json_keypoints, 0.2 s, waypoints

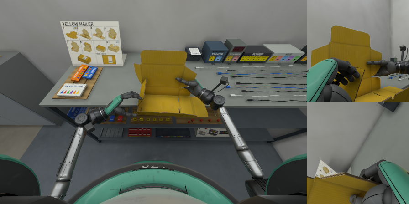R 528 -133 993, 26 96 14, 94 -22 -25, 0, tips 16 41 124, 22 53 121, 1 57 127, -14 62 123, -27 67 110. L 375 80 953, 10 -88 -46, -70 26 -66, 70, tips 15 -4 124, 21 -89 125, 4 -90 125, -13 -90 121, -27 -90 109. Base. Head 0 50. Camera 100 0 1359, 60 0 -80, 0 -100 0
{"right": {"points": [497.6, -248.0, 976.3, 519.0, -131.0, 995.1, 537.9, -135.3, 990.1], "thumb": [16.4, 41.2, 123.6], "index": [22.2, 53.2, 120.7], "middle": [0.8, 57.4, 126.8], "ring": [-13.9, 61.5, 123.5], "little": [-27.2, 67.1, 109.9]}, "left": {"points": [362.5, 185.4, 1008.4, 342.9, 91.7, 923.1, 406.6, 67.8, 982.6], "thumb": [14.7, -4.2, 124.4], "index": [20.6, -89.3, 125.2], "middle": [3.8, -89.9, 125.0], "ring": [-12.8, -89.8, 121.5], "little": [-27.0, -90.4, 108.8]}, "base": [0.0, 0.0, 0.000], "head": [-0.001, 0.874]}

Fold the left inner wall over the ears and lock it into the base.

{"right": {"points": [496.2, -245.1, 967.1, 517.2, -127.9, 984.9, 536.0, -132.1, 979.4], "thumb": [16.8, 60.9, 114.9], "index": [20.2, 40.8, 114.0], "middle": [2.1, 50.7, 123.9], "ring": [-12.9, 56.3, 122.1], "little": [-28.3, 63.2, 109.2]}, "left": {"points": [363.0, 177.2, 1007.9, 344.2, 84.0, 921.8, 407.1, 59.6, 982.1], "thumb": [14.8, -4.7, 124.4], "index": [20.2, -89.4, 125.2], "middle": [3.8, -89.7, 125.0], "ring": [-12.8, -89.6, 121.5], "little": [-27.4, -92.4, 108.5]}, "head": [0.001, 0.873]}
